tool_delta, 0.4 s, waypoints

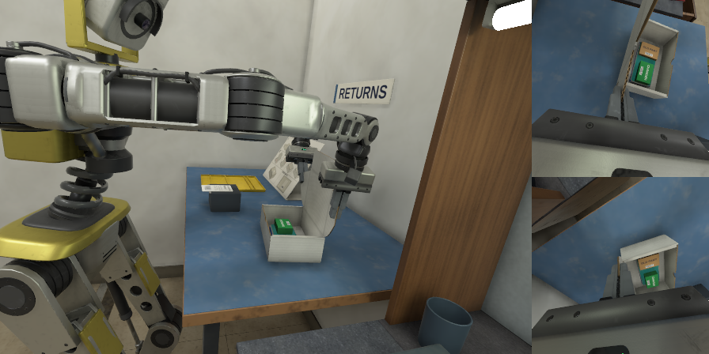R 193 228 597, -3 98 17, -100 -3 -3, 2. L 157 232 904, 10 80 -59, -98 -3 -20, 2. Base. Camera 1174, 3 25 97, 100 -10 0

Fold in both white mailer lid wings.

R494523501509500553498 L505525504532500458498
